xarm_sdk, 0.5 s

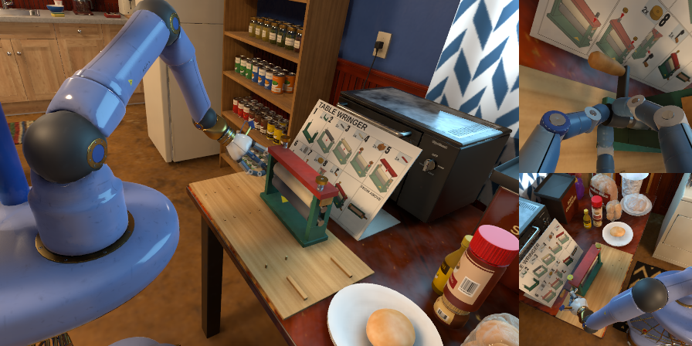R 576 252 87, 71 -36 -61, -25 -93 26, 10, tips 0 -4 145, 15 8 145, -16 9 145. Base. Camera 101 -522 606, 44 74 -51, 88 -46 9
arm.set_servo_cartesian([576.4, 251.5, 86.6, 156.9, -48.4, 2.5])
arm.set_gripper_position(63)
arm.move_thumb(0.0, -4.2, 144.8)
arm.move_index(15.1, 8.0, 145.0)
arm.move_middle(-16.0, 9.0, 145.2)
base.move(0.0, 0.0, 0.0)

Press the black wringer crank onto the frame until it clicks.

arm.set_servo_cartesian([576.4, 240.8, 86.5, 156.9, -48.5, 2.5])
arm.set_gripper_position(59)
arm.move_thumb(0.0, 12.8, 133.8)
arm.move_index(-13.4, -5.1, 124.5)
arm.move_middle(13.0, -5.0, 125.2)
base.move(0.0, -0.1, 0.0)
